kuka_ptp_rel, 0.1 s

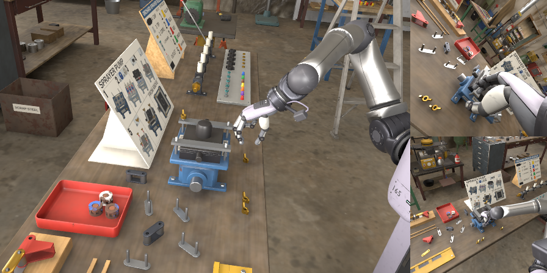R joints 166 39 29 116 -80 -60 73, 480 -179 194, 0 -1 -100, 95 -33 1, 27, tips 13 19 104, 20 59 105, 6 59 105, -8 34 55. Torso joints 697. Base. Camera 806 553 677, -23 -82 -52, -97 22 8

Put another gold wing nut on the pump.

PTP_REL {A1 -3.64, A2 1.98, A3 1.50, A4 1.82, A5 -4.87, A6 -0.73, A7 3.55}
